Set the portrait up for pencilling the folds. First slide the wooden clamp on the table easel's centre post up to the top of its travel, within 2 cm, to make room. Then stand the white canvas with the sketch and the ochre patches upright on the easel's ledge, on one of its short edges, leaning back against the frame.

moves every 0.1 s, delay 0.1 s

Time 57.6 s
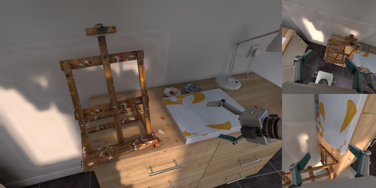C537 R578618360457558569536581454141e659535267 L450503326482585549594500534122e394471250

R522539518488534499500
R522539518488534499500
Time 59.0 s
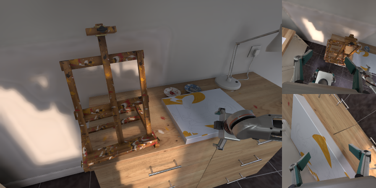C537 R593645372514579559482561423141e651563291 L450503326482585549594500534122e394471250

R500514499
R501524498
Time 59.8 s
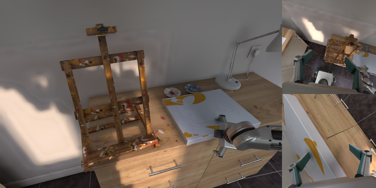C537 R595653367514578561483563424143e651564289 L450503326482585549594500534122e394471251

R508507471
R508507470
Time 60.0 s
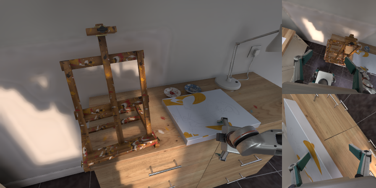C537 R596653364514577562483563425142e652564289 L450503326482585549594500534122e394471251

R508506471
R507501473
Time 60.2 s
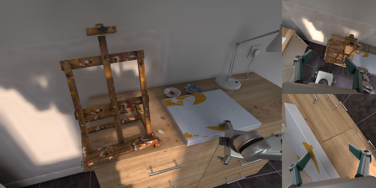C537 R597653359514577562483564425142e654561286 L450503326482585549594500534122e394471251

R507495476497501501489
R506490484502503499500
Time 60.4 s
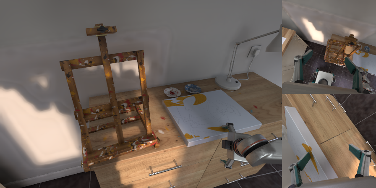C537 R598651356514577562483564425133e655558284 L450503326482585549594500534122e394471250

R505491489507506496488
R504491498513508493500
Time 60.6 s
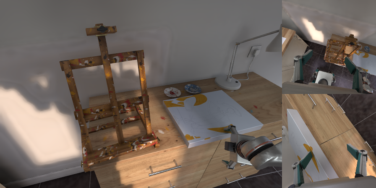C537 R599650353517575564482566427121e655558283 L450503326482585549594500534122e394471250

R502494500516509492489
R502495503519510491500
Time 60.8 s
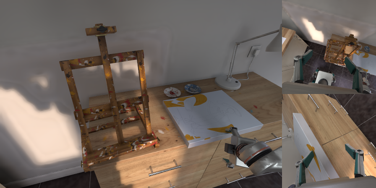C537 R600649353523569569482572433110e654562285 L450503326482585549594500534122e394471250

R502496503520510490490
R502496502521510490500
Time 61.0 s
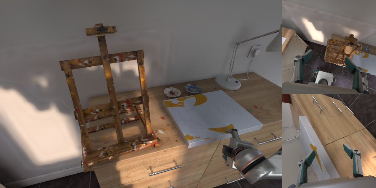C537 R600648353531560574482580443099e651569286 L450503326482585549594500534122e394471250

R502496502521510490489e480546507
R502496502521510490500e478546506
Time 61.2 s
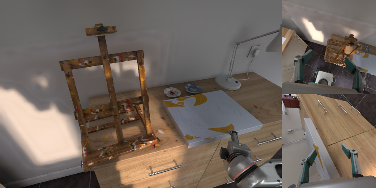C537 R600648354538549579484587453088e648576287 L450503326482586549594500534122e394471250

R502496502521510490490
R501497502520510490500
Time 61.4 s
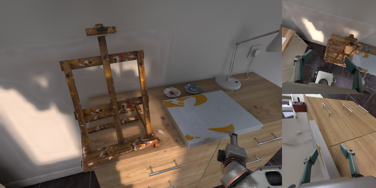C537 R601647354545537581487593465078e645583288 L450503326482585549594500534122e394471250

R502497501520510490490
R502496501520510490500
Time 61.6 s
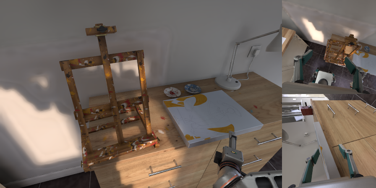C537 R601646355551526582490597476067e641591288 L450503326482585549594500534122e394471250

R502497500520510490495
R501497500517508492500
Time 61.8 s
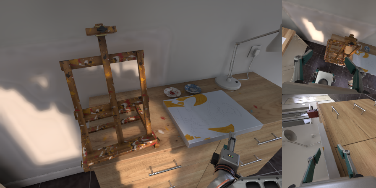C537 R602646355557513581495599488062e637598286 L450503326482585549594500534122e394471250

R501498500513506494500
R500498500508504496500
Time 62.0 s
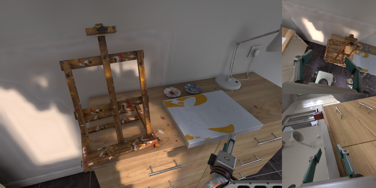C537 R602646355559506580497600495062e635601285 L450503326482586549594500534122e394471250

hold
R500500500
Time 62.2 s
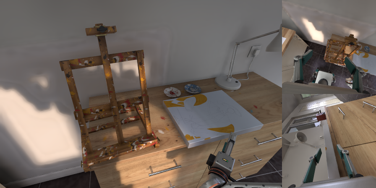C537 R602645355561501579500600499062e633604284 L450503326482586549594500534122e394471250

hold
hold
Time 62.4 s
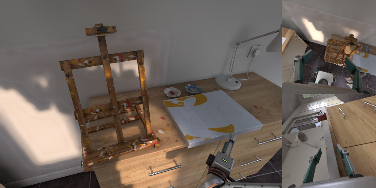C537 R602645355562500579500600500062e632605283 L450503326482585549594500534122e394471250

hold
R498500504500500500493
R496500509500500500486
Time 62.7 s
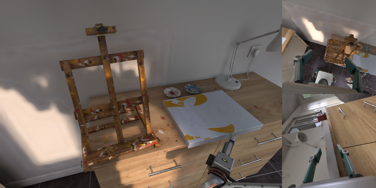C537 R602645355562500579500600500062e632605283 L450503326482585549594500534122e394471250

R494500513
R494500513
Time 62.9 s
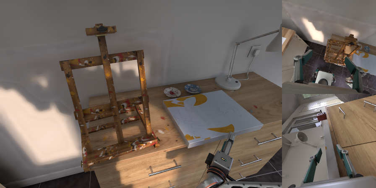C537 R601645357562500579500600500048e631605285 L450503326482585549594500534122e394471250

R495500510
hold
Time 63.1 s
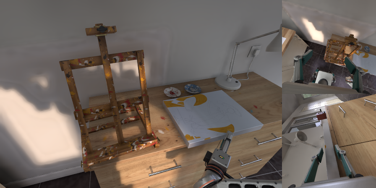C537 R600645359562500579500600500048e631605285 L450503326482585549594500534122e394471250

R499500502
hold
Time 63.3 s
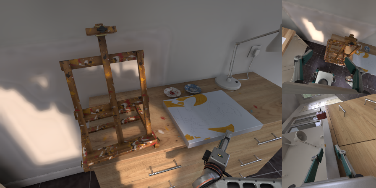C537 R600645360562500579500600500048e630606286 L450503326482585549594500534122e394471250

R500500500500500500460
R500500500500500500460
R500500500500500500460
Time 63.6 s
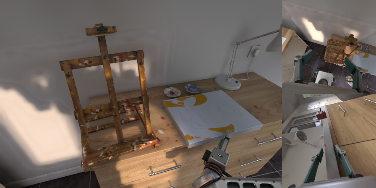C537 R600645360562500579500600500048e630606286 L450503326482585549594500534122e394471250

R500500500500500500461
R500499499
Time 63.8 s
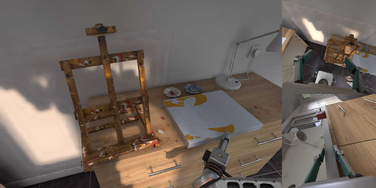C537 R600645359562500579500600500036e630606286 L450503326482585549594500534122e394471250

R501499496
R503499490
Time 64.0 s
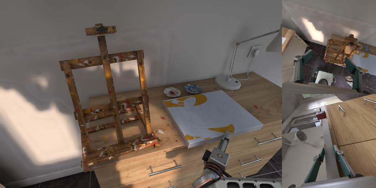C537 R600645359562500579500600500036e630606286 L450503326482585549594500534122e394471250

R505500482
R506499476
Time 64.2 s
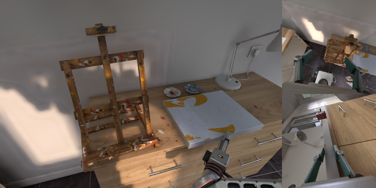C537 R600645358562500579500600500036e631606284 L450503326482586549594500534122e394471250

R506499477
R505499481e507501482
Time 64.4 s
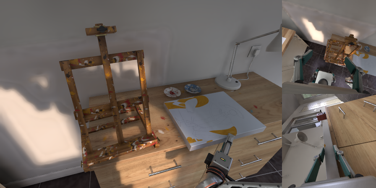C537 R601646354562500579500600500036e632606281 L450503326482586549594500534122e394471250

Re504501487
R502500494500500500514
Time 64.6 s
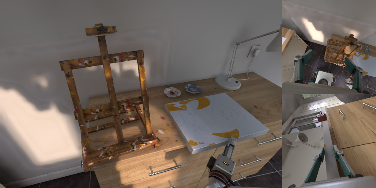C537 R602645351562500579500600500036e633606280 L450503326482586549594500534122e394471250

hold
hold
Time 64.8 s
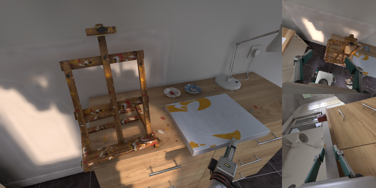C537 R602646350561500579500600500042e633606278 L450503326482585549594500534122e394471250

hold
R500500501
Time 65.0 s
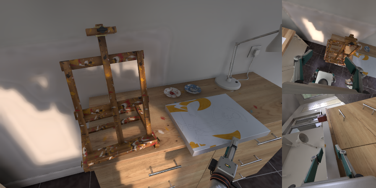C537 R602646350561500579500600500050e634606278 L450503326482585549594500534122e394472250

R502500505
R505500511
